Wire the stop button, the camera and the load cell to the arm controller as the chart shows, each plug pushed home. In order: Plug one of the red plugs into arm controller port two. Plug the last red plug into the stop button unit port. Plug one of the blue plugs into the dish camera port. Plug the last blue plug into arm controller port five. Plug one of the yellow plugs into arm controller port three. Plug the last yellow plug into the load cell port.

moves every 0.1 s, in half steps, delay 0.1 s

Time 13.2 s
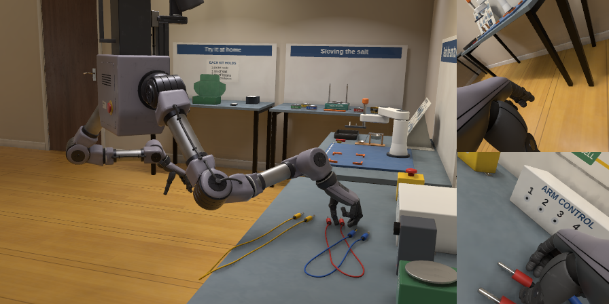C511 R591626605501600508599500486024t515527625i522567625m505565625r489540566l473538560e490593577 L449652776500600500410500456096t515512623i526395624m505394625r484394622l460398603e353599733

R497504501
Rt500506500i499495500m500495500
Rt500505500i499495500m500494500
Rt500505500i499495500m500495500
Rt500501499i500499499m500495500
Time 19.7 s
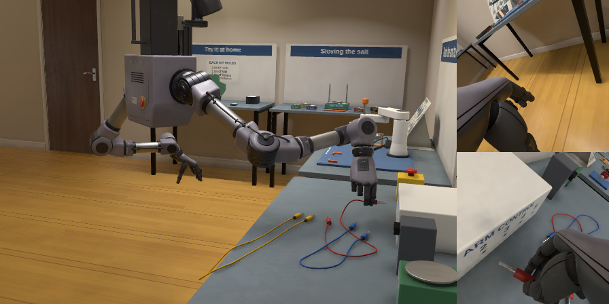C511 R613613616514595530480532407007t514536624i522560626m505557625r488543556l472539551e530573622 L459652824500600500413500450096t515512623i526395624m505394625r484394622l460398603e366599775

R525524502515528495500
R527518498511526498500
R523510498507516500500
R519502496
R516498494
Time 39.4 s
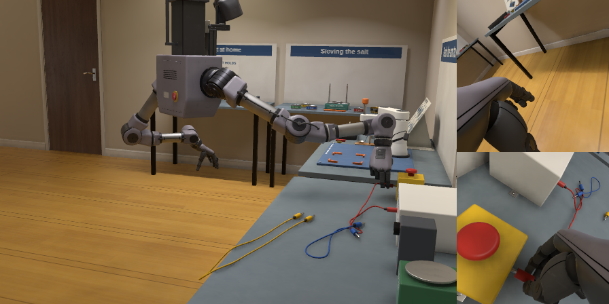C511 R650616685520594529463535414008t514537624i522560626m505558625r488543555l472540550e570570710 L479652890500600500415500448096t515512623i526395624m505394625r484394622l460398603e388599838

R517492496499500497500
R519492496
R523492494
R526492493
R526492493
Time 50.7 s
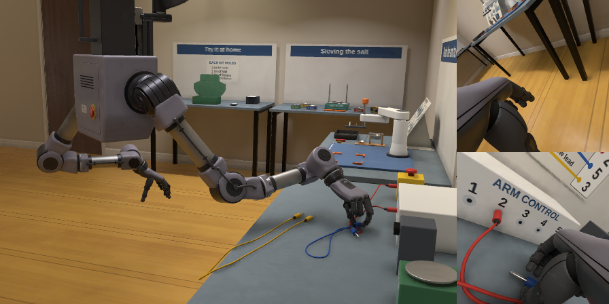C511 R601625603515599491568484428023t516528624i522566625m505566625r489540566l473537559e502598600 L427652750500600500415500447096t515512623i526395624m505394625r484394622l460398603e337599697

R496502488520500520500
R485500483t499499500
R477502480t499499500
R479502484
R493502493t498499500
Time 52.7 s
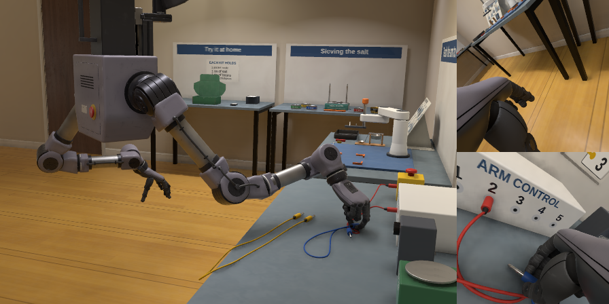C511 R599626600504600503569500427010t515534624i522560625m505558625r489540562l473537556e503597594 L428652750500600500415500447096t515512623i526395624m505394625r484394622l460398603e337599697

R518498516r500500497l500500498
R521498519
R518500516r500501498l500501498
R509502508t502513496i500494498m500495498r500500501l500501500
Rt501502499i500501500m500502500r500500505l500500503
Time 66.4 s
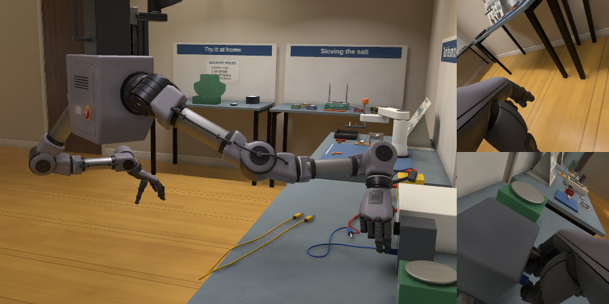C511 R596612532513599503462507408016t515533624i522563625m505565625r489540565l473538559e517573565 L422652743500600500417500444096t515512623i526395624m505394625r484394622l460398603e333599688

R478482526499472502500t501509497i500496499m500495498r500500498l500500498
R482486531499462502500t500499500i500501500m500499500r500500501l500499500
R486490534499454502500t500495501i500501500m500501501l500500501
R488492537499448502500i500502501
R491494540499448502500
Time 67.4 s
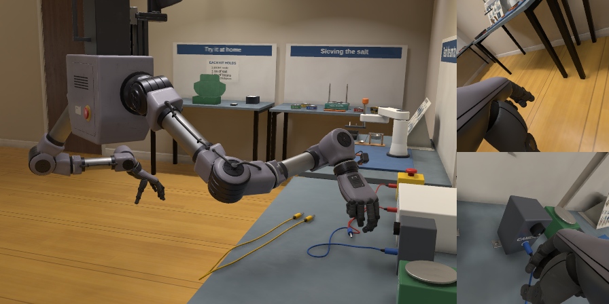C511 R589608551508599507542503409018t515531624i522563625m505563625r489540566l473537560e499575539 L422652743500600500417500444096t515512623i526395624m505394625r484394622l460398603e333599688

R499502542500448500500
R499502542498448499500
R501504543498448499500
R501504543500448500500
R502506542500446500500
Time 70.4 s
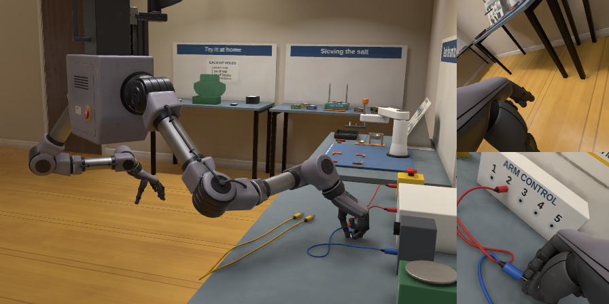C511 R590626580502600508599500484002t515537624i521554625m505554625r489541564l473537558e491587544 L422652743500600500417500444096t515512623i526395624m505394625r484394622l460398603e333599688

Rt501513496r500500497l500500498
R498496499l500500498
R498490496502496501500r500500497l500500498
R504486491502478501500
R508488484500458500500t501502499i500497499m500499500r500501497l500501498
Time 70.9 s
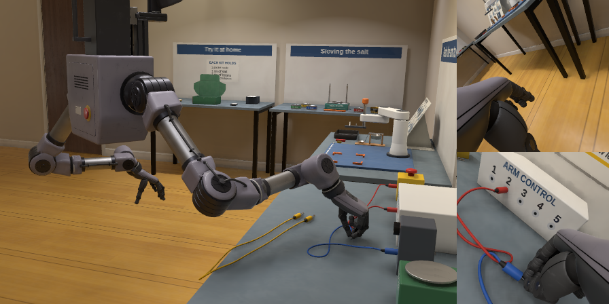C511 R590625580501600509599500488000t515543623i521551625m505551624r489541560l473537554e492583540 L422652743500600500417500444096t515512623i526395624m505394625r484394622l460398603e333599688

R511490483500448500500
R511492483500444500500t501504499i500496499r500501499l500501499
R511496483500446500500t501506498i500495498m500498499r500501500l500501499
R506498490500466500500t501507497r500501500l500501499
R502498497t502509497i499494498m500497498r500501499l500501499
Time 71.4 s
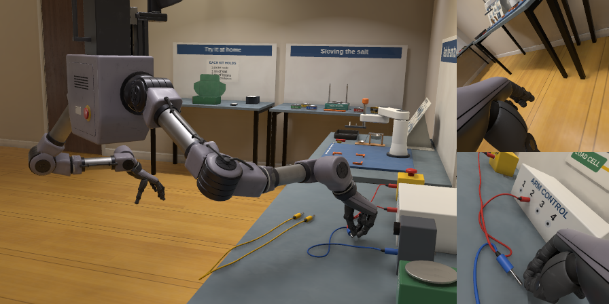C511 R593623575497600508594501533000t514542623i521551625m505551624r488542558l473539552e495571533 L422652743500600500417500444096t515512623i526395624m505394625r484394622l460398603e333599688

Rl500501499
Rr500500499
R498494506500508500500t501505498i500497498m500500499r500499500l500500501
R497488515500522500500t501495500i501506500m500507501r500498504l500499504
R496488521498530499500t500486501i501515501m500514502r500499505l500499505
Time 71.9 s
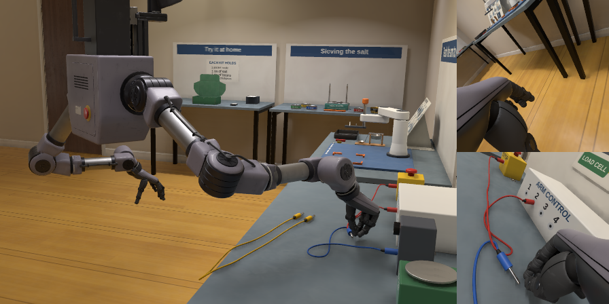C511 R593622576497600508595500531000t515543623i521552625m505551623r488542557l472540552e495572533 L422652743500600500417500444096t515512623i526395624m505394625r484394622l460398603e333599688

R495490523498530499500t500484502i501515501m500514502r500499506l500499505
R495494523500530500500t500489501i501508500r500499506l500499504
R496496521500530500500m500503500l500499503
R494502520498530499500t500499500
R496508521498530499500
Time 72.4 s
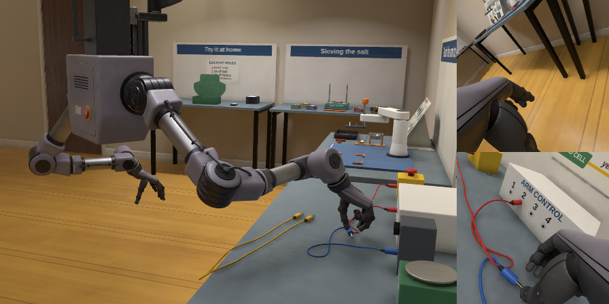C511 R591620582500600508600500502023t515528624i522566625m505566625r489540566l473538559e493583541 L422652743500600500417500444096t515512623i526395624m505394625r484394622l460398603e333599688

R496514517497522501500
R499518509
R500520504
R501522503
R501518506t500504500i500496500m500496500
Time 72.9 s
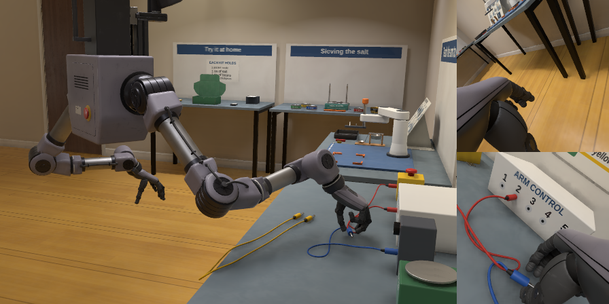C511 R591624585501600506599500489024t515527624i522566625m505566625r489540566l473538559e492590549 L422652743500600500417500444096t515512623i526395624m505394625r484394622l460398603e333599688

R500512507t500505500i500495500m500495500
Ri500495500
Rt500504500i500495500m500496500
Rt500504500i500495500m500496500
Rt500501500i500499500m500496500
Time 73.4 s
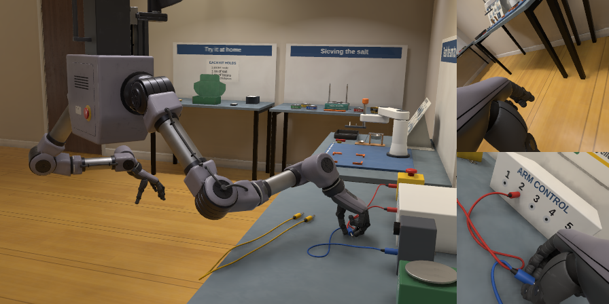C511 R591626586501600506599500490013t515532624i522560626m505560625r489540566l473538559e492591551 L422652743500600500417500444096t515512623i526395624m505394625r484394622l460398603e333599688

Rt500499500m500498501
Rt501507498i500495498m500498499
Rt501515495i499491497m500496497r500500497l500500498
Rt502522492i499489496m500492496
Rt502520493r500500497l500500497
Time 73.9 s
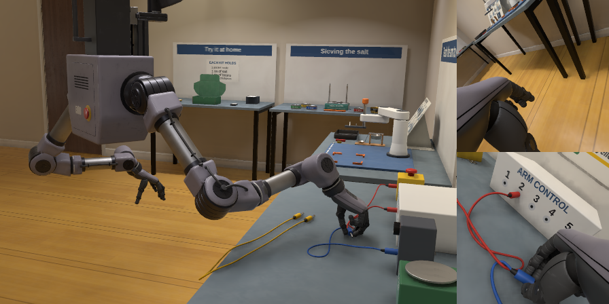C511 R591626586501600506599500490009t515534624i521559625m505558624r489540564l473538558e492591551 L422652743500600500417500444096t515512623i526395624m505394625r484394622l460398603e333599688

Rt502518494i499489496r500500497
Ri499488496l500500498
R500500500r500500497l500500498
R499494497
R498490492500490500500t502515495i499490497m500495498r500501497l500501498
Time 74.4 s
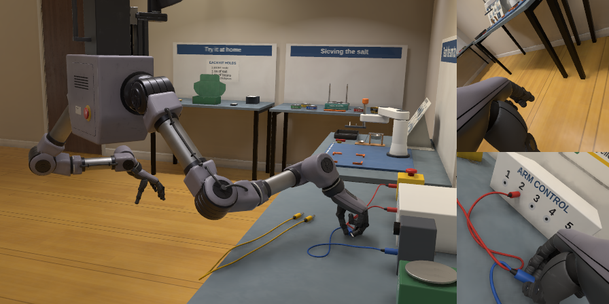C511 R591626586501600507599500490008t514535624i521559626m505557624r489540560l473538555e492591550 L422652743500600500417500444096t515512623i526395624m505394625r484394622l460398603e333599688

R496486483500468500500t502512496i499491497m500496498l500501498
R495486478500452500500t503513496r500501498l500501498
R496488476502446501500t503515495i499490496m500494497r500501498l500501498
R498494477502444501500t503517494i499489496
R501498479503444499500t503518494i499488496m500493497r500501499l500501499
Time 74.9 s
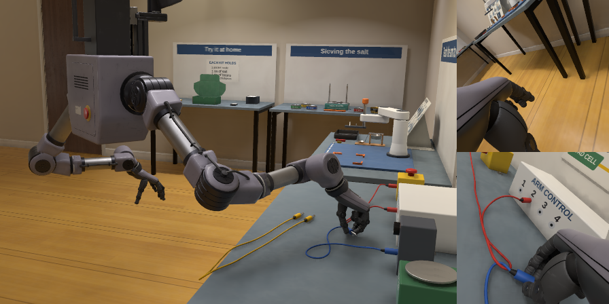C511 R590623581498600506597501525008t515535624i521559626m505557624r488542556l472539552e494575534 L422652743500600500417500444096t515512623i526395624m505394625r484394622l460398603e333599688

R501498479503446499500r500501500l500501499
R502498478500446500500r500501500
R504498479500446500500
R505498482500446500500
R506500480500446500500
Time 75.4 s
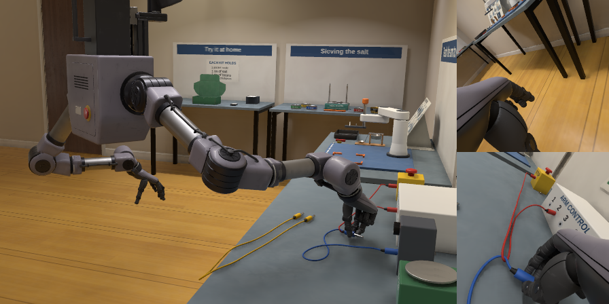C511 R590623576495600505572500569008t516536624i522560626m505557624r488543556l472540551e499568534 L422652743500600500417500444096t515512623i526395624m505394625r484394622l460398603e333599688

R504504479500444500500t501514495i499488495m500496498
R503508481500444500500t500512496i499488496m500497499
R506510480499444502500t499511496i499489496m500498499
R504512486499454502500
R500510496500476500500t499513495i499488495m500496498
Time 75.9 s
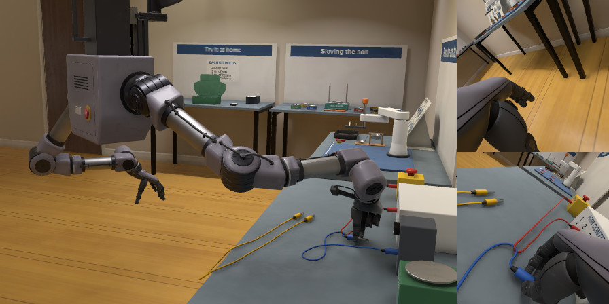C511 R592625570493600503530499596008t516535624i522560626m505557624r488543556l472540551e512570551 L422652743500600500417500444096t515512623i526395624m505394625r484394622l460398603e333599688

R498508496t500507498i499493498m500498499
Rt501501500i500500501m500499500
Rt501500500i500501500m500501500
R500502500t501500500i500501500
Rt500499500i500501500m500501500
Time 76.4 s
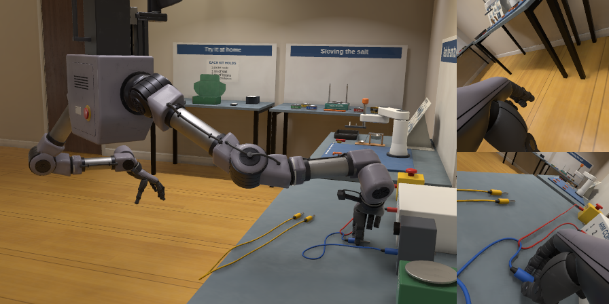C511 R592626570493600502523499597011t516534624i522561626m505558625r488543556l472540551e513570553 L422652743500600500417500444096t515512623i526395624m505394625r484394622l460398603e333599688

Ri500501500m500502500
Rt500495500i500505500m500505500
Rt499493500i501508499m500507500r500498504l500498504
Rt499493500m500506501r500499505l501497505
Rt499497500r500499505l501498506
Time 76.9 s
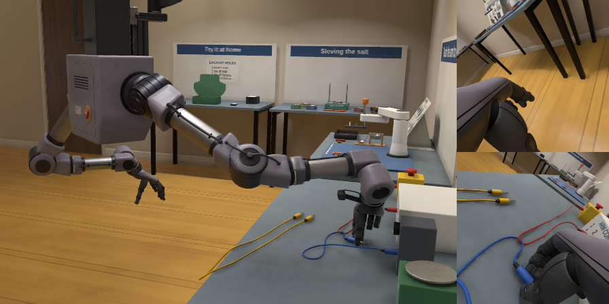C511 R592626570493600502524500597022t516528624i522567626m505564624r488542558l473539553e513570553 L422652743500600500417500444096t515512623i526395624m505394625r484394622l460398603e333599688

Rt499498500i500499500r500499505l500499505
Rt499499500i500497500m500502501r500499505
Rt499501500r500499504l500500502
Rt500504499m500500501
Rt501508498i500498499m500498499r500500499l500500499
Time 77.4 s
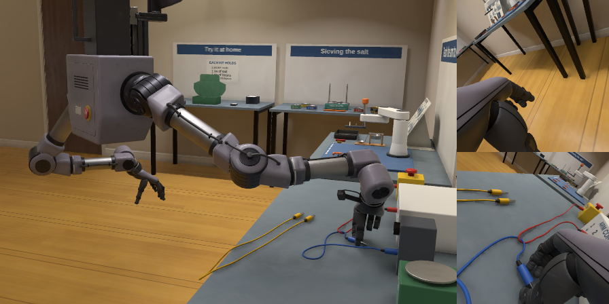C511 R592626570493600502524500597024t515526624i522567625m505565625r489540566l473538559e513570553 L422652743500600500417500444096t515512623i526395624m505394625r484394622l460398603e333599688

Rt500500501i500499500m500502500r500500501l500500501
Rt500498501m500502501r500500501l500500501
Rt499496501m500503501r500500501l500500501
R500500500500504500500m500502501
R497498501499516502500t500499500
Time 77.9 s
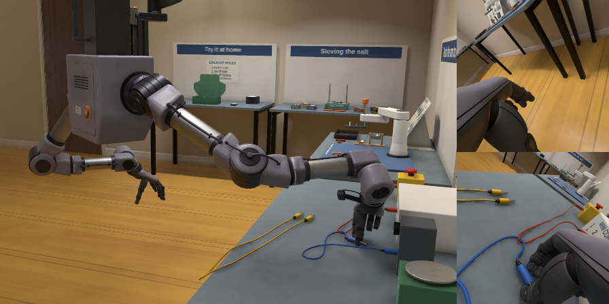C511 R592626570493600502524500597023t515528624i522566625m505565625r489540566l473538560e512570552 L422652743500600500417500444096t515512623i526395624m505394625r484394622l460398603e333599688

R493498503499528502500m500502501
R491500503500532500500m500501500
R492502505501528498500t500503500i500498500m500497500
R496504502500516500500t500505500i500495500m500495500
R499506502m500495500
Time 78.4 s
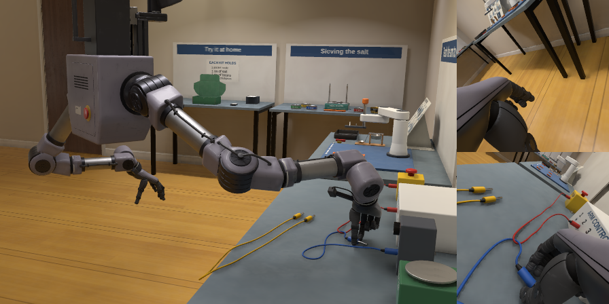C511 R590626571494600503546500589022t515529624i522565625m505566625r489540566l473538560e504570541 L422652743500600500417500444096t515512623i526395624m505394625r484394622l460398603e333599688

Rt500504500i499495500m500495500
R497506498500500500500t500499500i500499500m500495500
R498504496m500495500
Rm500495501
Rm500496501
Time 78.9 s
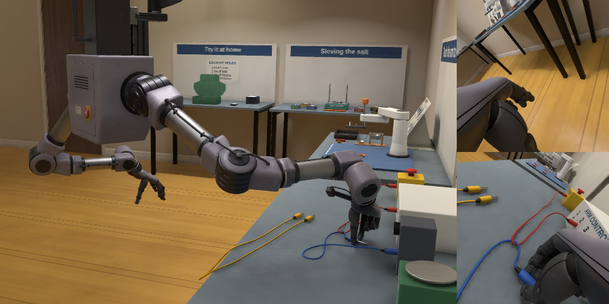C511 R590626571494600503547500588015t515530624i522562626m505558625r489540566l473538560e504571541 L422652743500600500417500444096t515512623i526395624m505394625r484394622l460398603e333599688

Rm500495500
Rt500503499i500498499m500499499
Rt501511497i500494498m500497497r500500498l500500498
Rt501519494i499491497m500494496r500500497
R498504499t502521493i499490497m500491496r500500497l500500497
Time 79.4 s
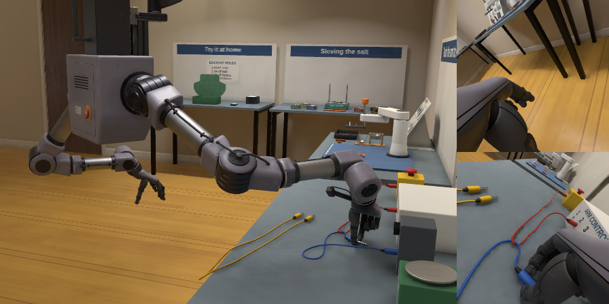C511 R590626571494600503547500588012t515531624i522560625m505555624r489540565l473538559e504571541 L422652743500600500417500444096t515512623i526395624m505394625r484394622l460398603e333599688

R498502499t502519494r500500497
R502498501r500500497l500500498
R507494507500498500500r500500497l500500498
R522490521500492500500r500500497l500500498
R533488538500488500500
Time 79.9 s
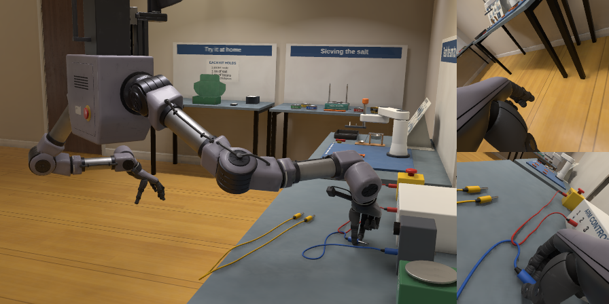C511 R591625572494600503546500589010t515532624i522559625m505555625r489540560l473538555e507572545 L422652743500600500417500444096t515512623i526395624m505394625r484394622l460398603e333599688

R540492552500486500500r500501497l500501498
R538498555500484500500
R535504553500484500500
R528508544498488499500r500501499l500501498
R518508531498492499500
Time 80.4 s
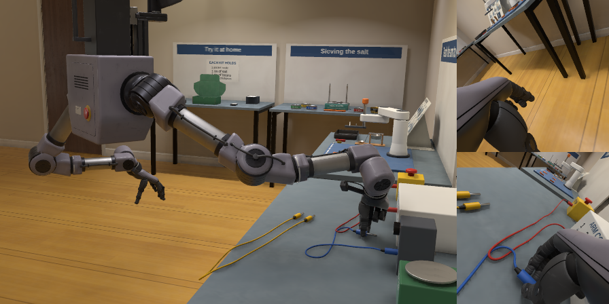C511 R601625585493600503533500594010t515532624i522559625m505555625r488541557l473539553e521569569 L422652743500600500417500444096t515512623i526395624m505394625r484394622l460398603e333599688

R508508517t501512496i500494498m500494497l500500499
Rt500503499i500499499m500498499l500499501
Rt500499500i500501500m500501500r500499501
hold
R500502500500498500500i500501500m500502500
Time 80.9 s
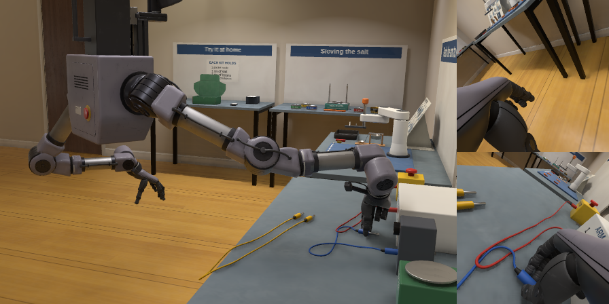C511 R603626588493600502531500595013t514530624i522560625m505556625r488541557l473538552e523568573 L422652743500600500417500444096t515512623i526395624m505394625r484394622l460398603e333599688

Rt500500499i500501500
Rt500497500i500504500m500505501
Rt500495500i500505500m500510501r500499503l500500503
R500500500m500512501r500499506l500499505
Rm500511501l500499505
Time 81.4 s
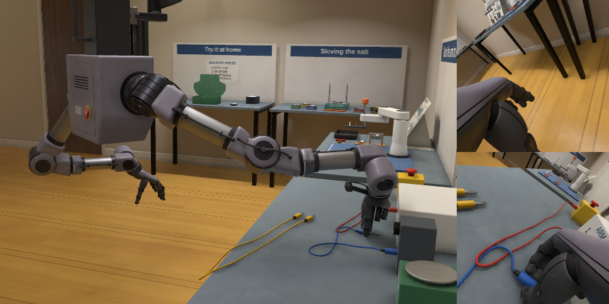C511 R603626588493600502530500595022t515527624i522565625m505562624r489540559l473538554e523567574 L422652743500600500417500444096t515512623i526395624m505394625r484394622l460398603e333599688

Rt500501500m500508501r500500505l500500504
hold
Rr500500502
Rm500502501r500500501
Rm500501501r500500501
R499496502m500500501
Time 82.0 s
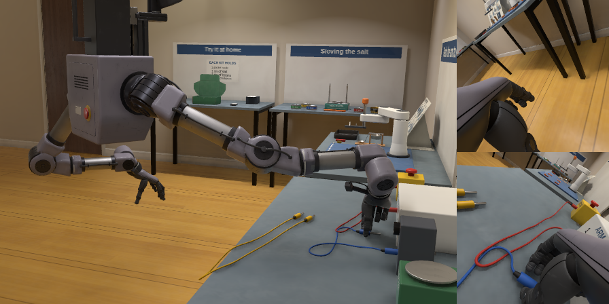C511 R603626588493600502530500595026t515527624i522566625m505569625r489540566l473538559e523567574 L422652743500600500417500444096t515512623i526395624m505394625r484394622l460398603e333599688

R497480501
R496466500500506500500m500498500
R493460500500524500500m500497499
R486462503500540500500
R480470506500548500500m500498500
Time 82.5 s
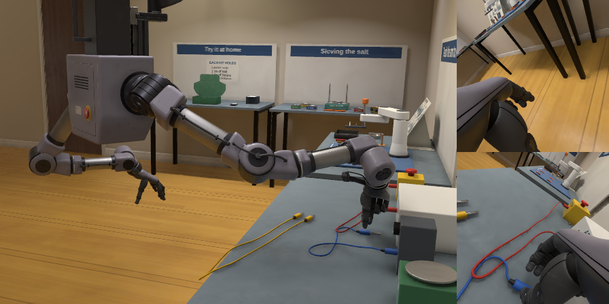C511 R601617588494600502546501589025t515527624i522566625m505567625r489540566l473538559e515574562 L422652743500600500417500444096t515512623i526395624m505394625r484394622l460398603e333599688

R477476509501548503500
R476476511498542506500
R481478507496534509500
R486482503494536510500
R491486499495540508500
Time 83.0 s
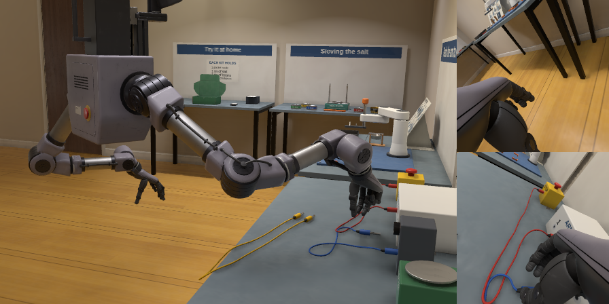C511 R596611590489599502575507565024t515527624i522566625m505566625r489540566l473538559e507577551 L422652743500600500417500444096t515512623i526395624m505394625r484394622l460398603e333599688

R492490497493542507500
R494492494492544505500
R497494493492548502500
R500496493493550500500
R500496493494550501500
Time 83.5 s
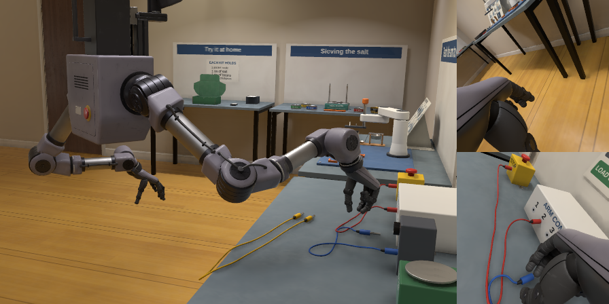C511 R595609589486599501595513527024t515527624i522566625m505566625r489540566l473538559e505581552 L422652743500600500417500444096t515512623i526395624m505394625r484394622l460398603e333599688

R501498491496552500500
R503498492495554497500
R503500492495554497500
R503500492495554497500
R503502492498552496500
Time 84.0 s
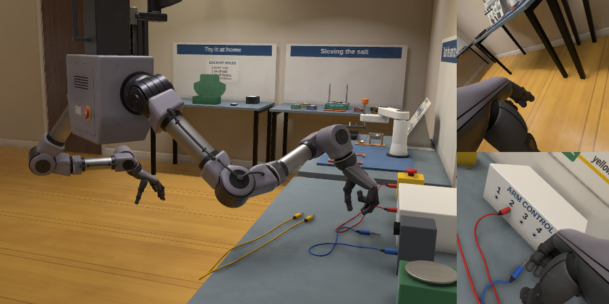C511 R595609586490599503597511476024t515527624i522566625m505566625r489540566l473538559e505587562 L422652743500600500417500444096t515512623i526395624m505394625r484394622l460398603e333599688

R503502492498552496500
R504502491498554496500
R504502493498554496500
R504502493498554496500
R504502493498552496500
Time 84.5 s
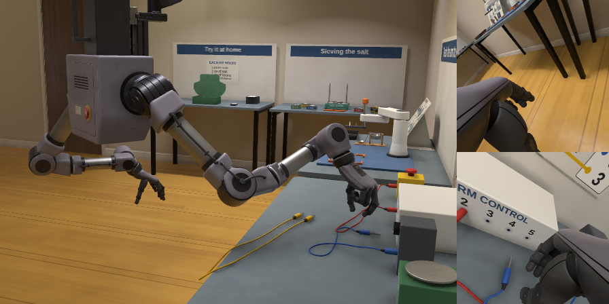C511 R596609584496600506573507432024t515527624i522566625m505566625r489540566l473538559e507590574 L422652743500600500417500444096t515512623i526395624m505394625r484394622l460398603e333599688

R504504493497552498500
R504504493497552498500
R503504495496554495500
R503504495496554495500
R503506495496552495500
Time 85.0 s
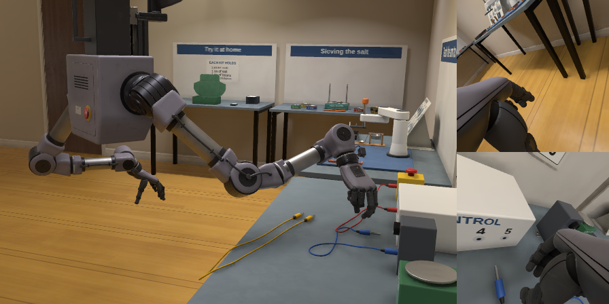C511 R598610582503600504532503405024t515527624i522566625m505566625r489540566l473538559e512587587 L422652743500600500417500444096t515512623i526395624m505394625r484394622l460398603e333599688

R504508493496554495500
R503508495496546495500
R501504498498526496500
hold
hold
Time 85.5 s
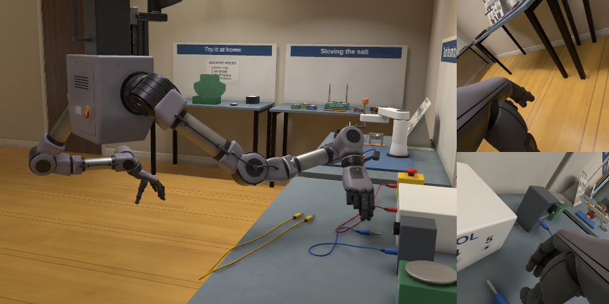C511 R598611581508600500500500400024t515527624i522566625m505566625r489540566l473538559e516582594 L422652743500600500417500444096t515512623i526395624m505394625r484394622l460398603e333599688

hold
B501501499
B505506495
B513513488
B522521480
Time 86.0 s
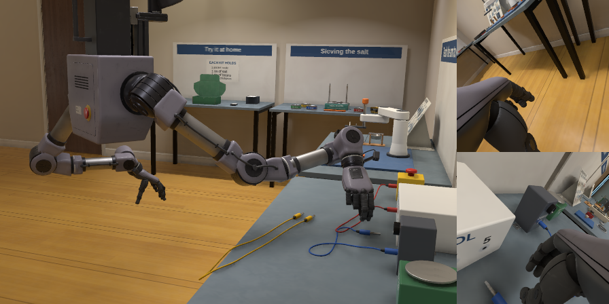C511 R598611580507600500499500400024t515527624i522566625m505566625r489540566l473538559e516582595 L424653745500600500416500446096t515512623i526395624m505394625r484394622l460398603e334599692

B530530472
B536536466
B541540461
B544542459
B547545456
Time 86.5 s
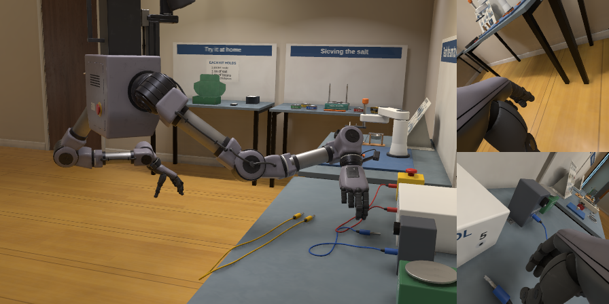C511 R596611583507600499486500401024t515527624i522566625m505566625r489540566l473538559e516582609 L446652770500600500410500457096t515512623i526395624m505394625r484394622l460398603e349599729

B547545457
B546545457
B543541459
B537536464
B532531470
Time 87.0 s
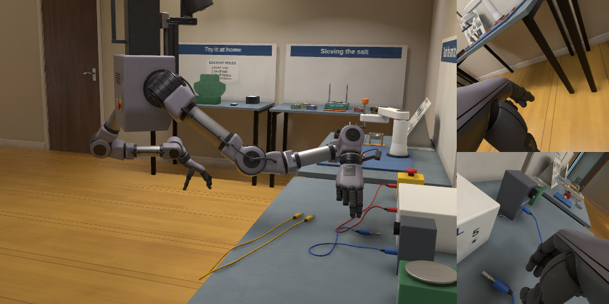C511 R595611588507600498471501404024t515527624i522566625m505566625r489540566l473538559e519582624 L475652796500600500404500472096t515512623i526395624m505394625r484394622l460398603e373599769

B525525477
B516516485
B508508492
hold
hold
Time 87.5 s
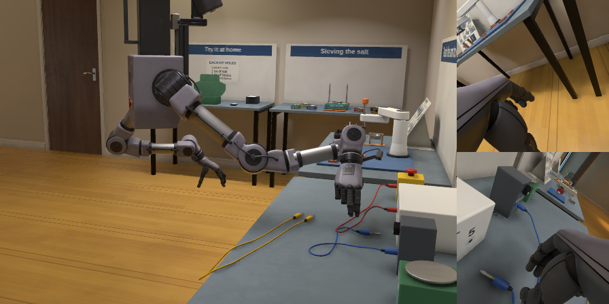C511 R594611589507600498466500406024t515527624i522566625m505566625r489540566l473538559e521582630 L486652802500600500403500477096t515512623i526395624m505394625r484394622l460398603e382599781

hold
hold
hold
hold
R503502499
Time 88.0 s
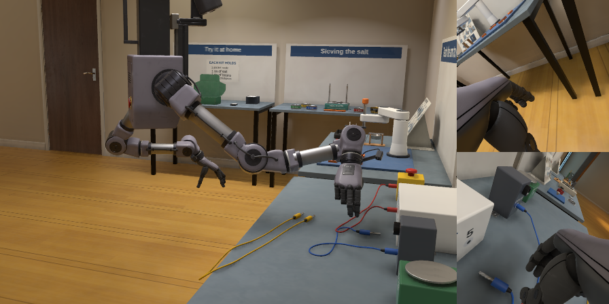C511 R594611589507600498466500406024t515527624i522566625m505566625r489540566l473538559e521582629 L485652802500600500403500477096t515512623i526395624m505394625r484394622l460398603e382599781

R514518497
R525536497500498500500
R527546498
R520548499500498500500
R508544498
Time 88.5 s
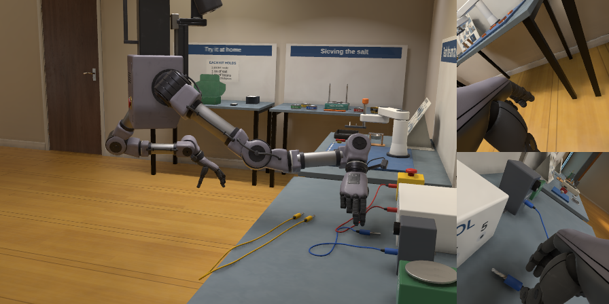C511 R599621588506600498467500406024t515527624i522566625m505566625r489540566l473538559e525579633 L486652802500600500403500477096t515512623i526395624m505394625r484394622l460398603e382599781

R503534499m500498500
R500524500t500504500i500496500m500495500
R500512500m500495500
Rm500495500
Rt500503500i500496500m500495500
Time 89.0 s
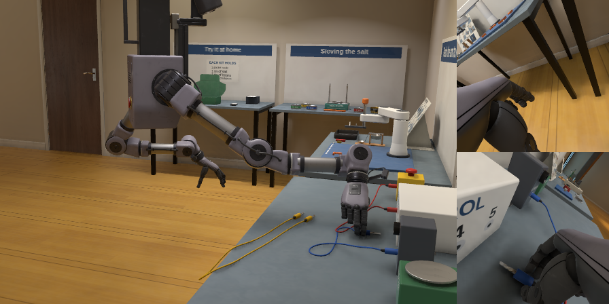C511 R599626588507600498467500406016t515530624i522562625m505561625r489540566l473538559e525579634 L486652802500600500403500477096t515512623i526395624m505394625r484394622l460398603e382599781

Rt500503500i500496500m500495500
Rt500503500i500496500m500495500
Rt500499500i500501500m500496500
Rt501502500i500499500m500499500
Rt501511497i500495498m500497498r500500498l500500499
